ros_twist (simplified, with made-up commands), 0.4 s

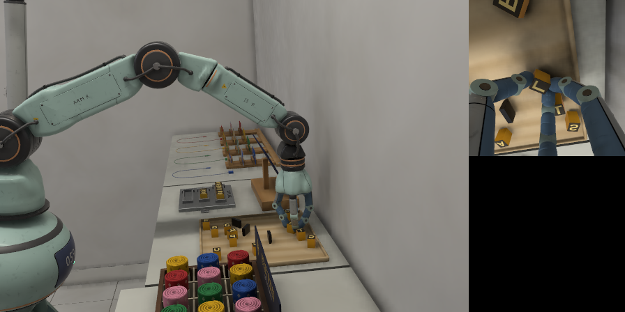R 624 17 829, 1 0 -100, 70 -71 0, 14, tips 0 -26 146, 8 6 147, -7 6 148. Base. Camera 404 -1138 1326, 6 96 -25, 99 -8 -6

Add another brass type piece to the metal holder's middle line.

twist: {linear: {x: -0.002, y: 0.001, z: 0.034}, angular: {x: 0.00, y: 0.00, z: 0.00}}
gripper: {position: 0.000}
thumb: {thumb_x: 0.000, thumb_y: 0.000, thumb_z: 0.000}
index: {index_x: 0.000, index_y: 0.000, index_z: 0.000}
middle: {middle_x: 0.000, middle_y: 0.000, middle_z: 0.000}
cmd_vel: {linear: {x: 0.000, y: 0.000}, angular: {z: 0.000}}
